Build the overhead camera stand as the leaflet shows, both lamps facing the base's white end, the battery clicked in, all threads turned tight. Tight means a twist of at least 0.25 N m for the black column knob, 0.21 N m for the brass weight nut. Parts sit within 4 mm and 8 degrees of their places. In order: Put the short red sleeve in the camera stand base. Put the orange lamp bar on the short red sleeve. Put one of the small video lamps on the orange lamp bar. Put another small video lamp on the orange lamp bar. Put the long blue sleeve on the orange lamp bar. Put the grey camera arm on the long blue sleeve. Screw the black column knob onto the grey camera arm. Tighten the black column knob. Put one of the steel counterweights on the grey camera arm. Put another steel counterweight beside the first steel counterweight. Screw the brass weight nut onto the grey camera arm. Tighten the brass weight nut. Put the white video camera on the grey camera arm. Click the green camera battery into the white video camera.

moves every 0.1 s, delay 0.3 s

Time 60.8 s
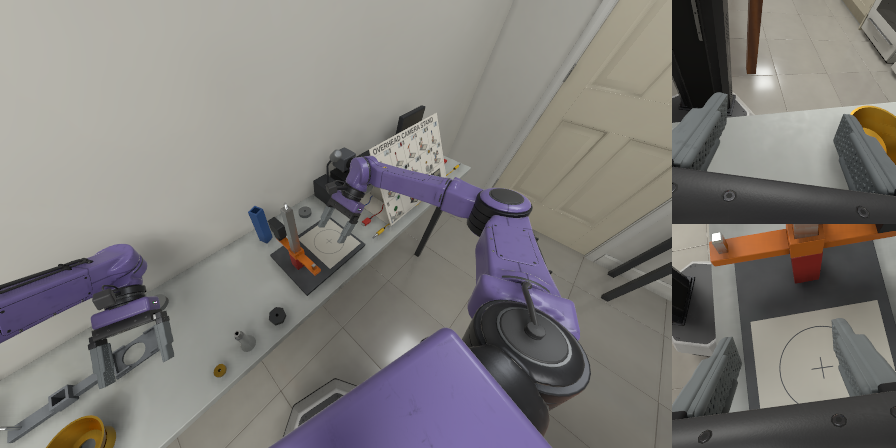C548 R492634360455578456430500571078e579578330 L400625267534546418408497460091e379555240

L449507487505524500500e496493489
L447508487505524499500e492499485
L446508487505523499500e489502480
L446508487505523499500e486506475
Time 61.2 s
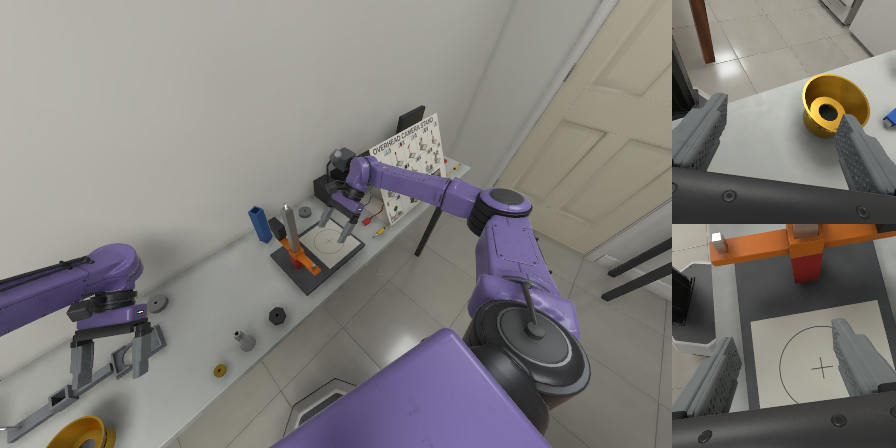C548 R492634360455578456430500571078e579578330 L387626263511552415401498486091e380551241

L446508487506523499500
L447509487506524499500
L447509488505524499500
L447509488505523498500
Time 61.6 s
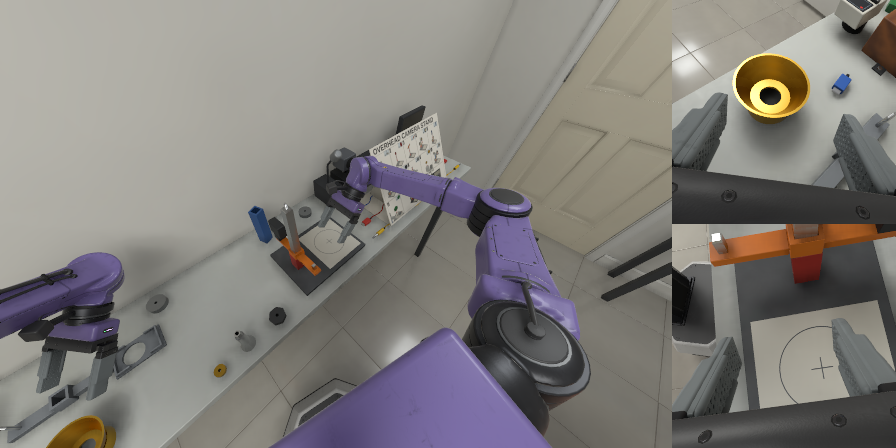C548 R492634360455578456430500571078e579578330 L368629259489557418401500513091e377551235

L447509489505523498500e486526456
L447509488505523497500e488529454
L447509488505523497500
L447508487504523498500
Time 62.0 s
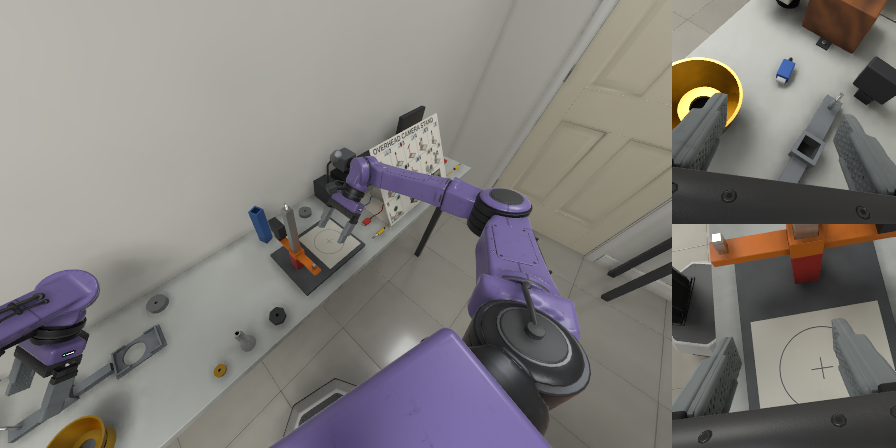C548 R492634360455578456430500571078e579579330 L350632255469562428408501540091e371557223

L448508488504523498500
L450507489504523498500
L458506491504519498500
L468504493503515498500
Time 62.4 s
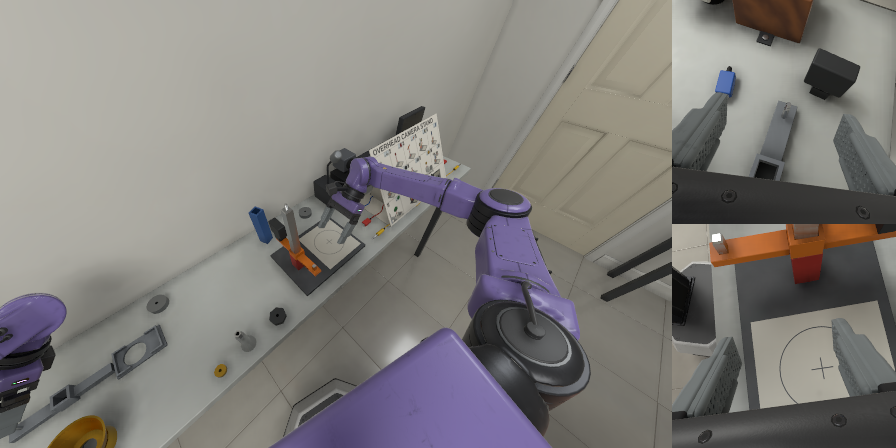C548 R492634360455578456430500571078e579579330 L332636251454567442422501563091e368566208

L481503496502509499500
hold
hold
hold
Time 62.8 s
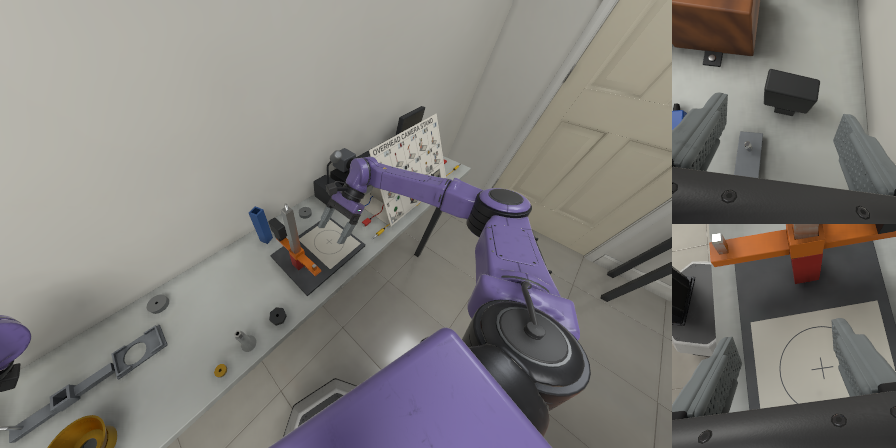C548 R492634360455578456430500571078e579579330 L319638248445570455437501578091e368569198

hold
hold
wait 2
L500500499
hold
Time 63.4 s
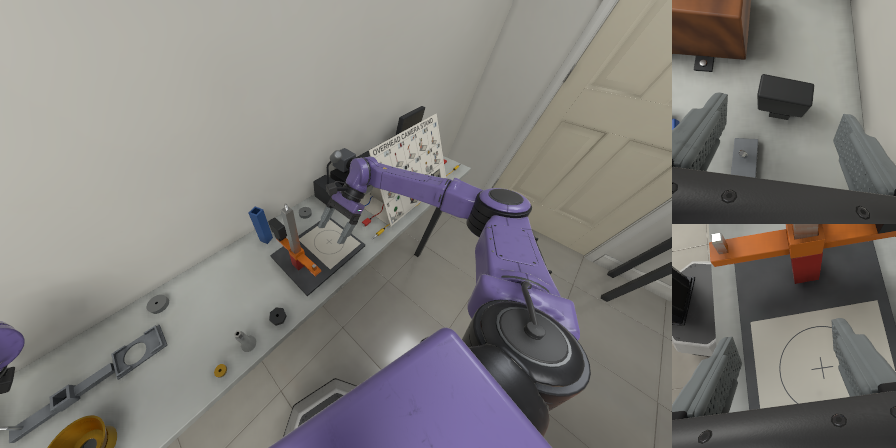C548 R492634360455578456430500571078e579579330 L317638248444571457439500579091e369569196

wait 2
L495507497500501500500
L490515493
L484523489500501500500
L480527486
L479527486e501510500
L480525486e500510501
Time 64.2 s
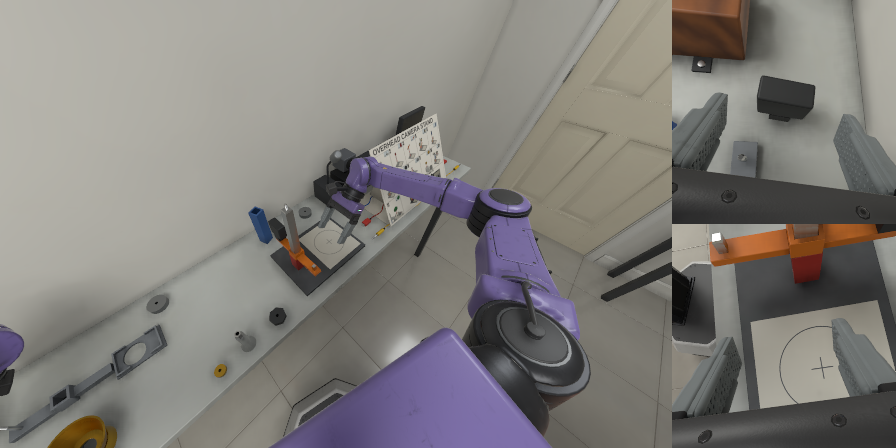C548 R492634360455578456430500571078e579579330 L316640247444571457440500580091e368569196

L484521488
L487515490
L492509494
hold
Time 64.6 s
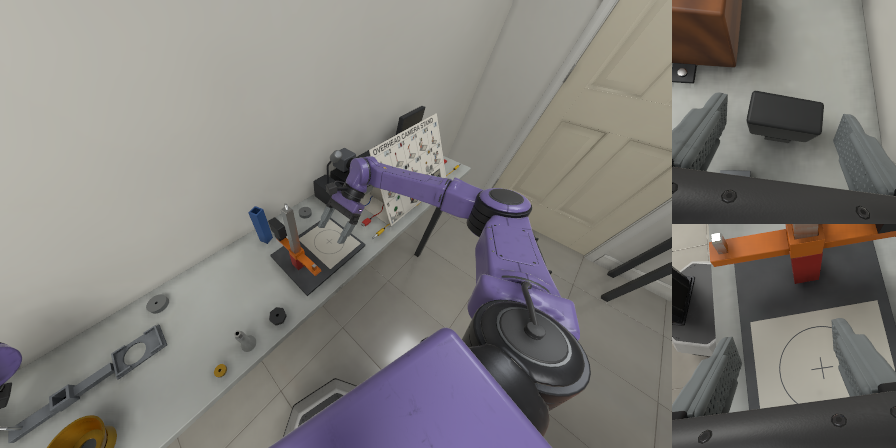C548 R492634360455578456430500571078e579579330 L309649242444571457440501580091e369572196

hold
L500500500500501500460
L500500500500501500460
L500500499500500500460
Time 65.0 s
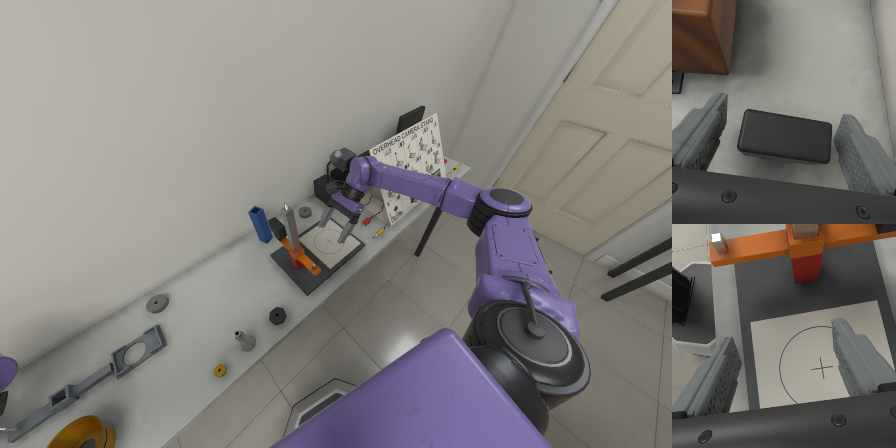C548 R492634360455578456430500571078e579578330 L306653240444571457440500580091e369573197

L500500499500500500490
L500500500500500500490
L500500500500500500490
hold
hold
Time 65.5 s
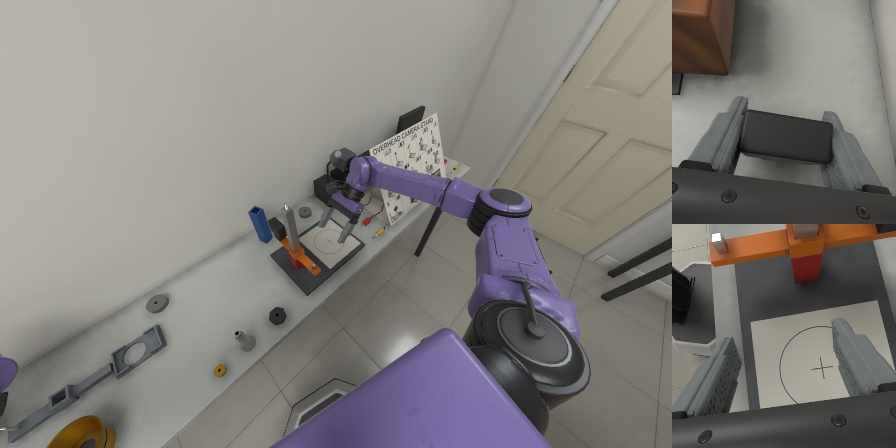C548 R492634360455578456430500571078e579578330 L306653239443571458440500580060e369573197

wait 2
L500499500
L500495500
L500488500
L500479500
L500474500
L500474500
L500479499
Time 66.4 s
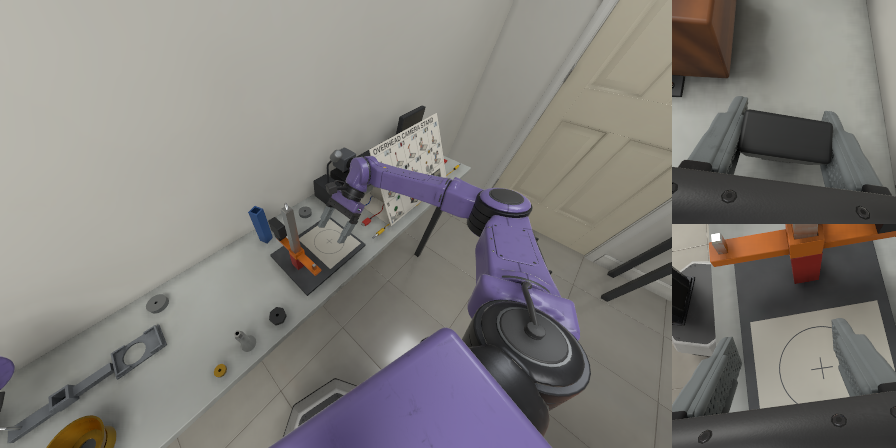C548 R492634360455578456430500571078e579579330 L306651239443571458441500580060e369572196

L500487500
hold
hold
hold
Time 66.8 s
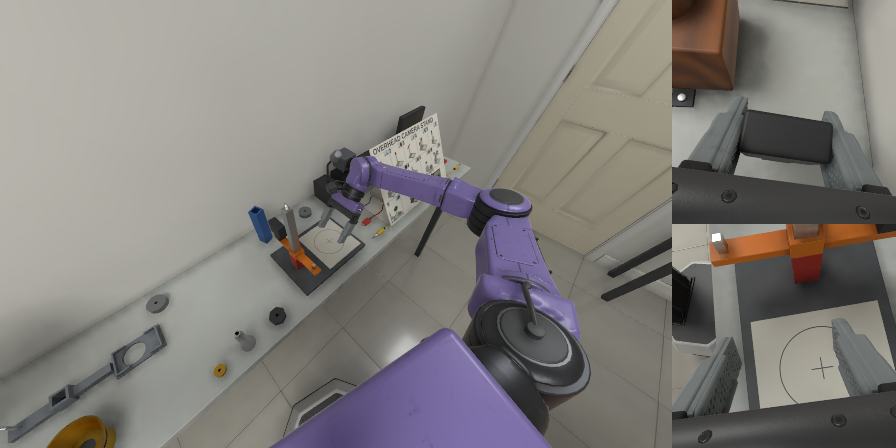C548 R492634360455578456430500571078e579578330 L306642239443571458441500580060e369571193

L504500508500503499500
L508501517501507497500
L514502531501513495500
L519503541501518493500
L523503548501521493500
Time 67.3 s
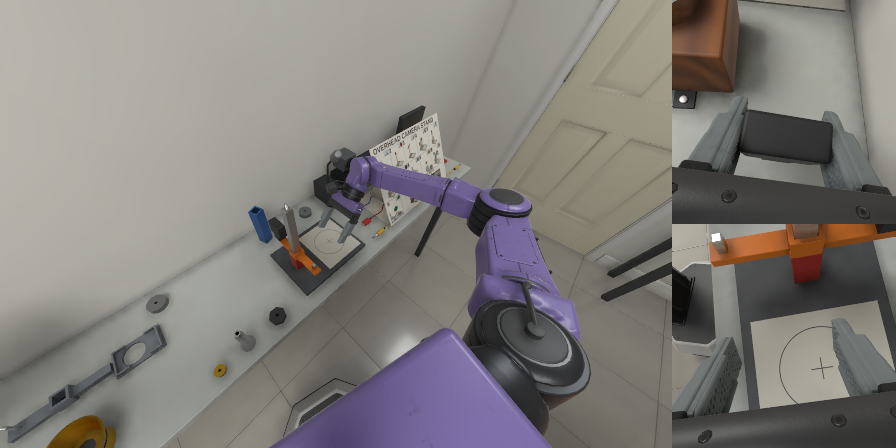C548 R492634360455578456430500571078e579578330 L306642240443571458441500581060e369570192

L525503550501522492500
L527502550501522492500
L528501549501522492500e498500513
L530501548501522493500
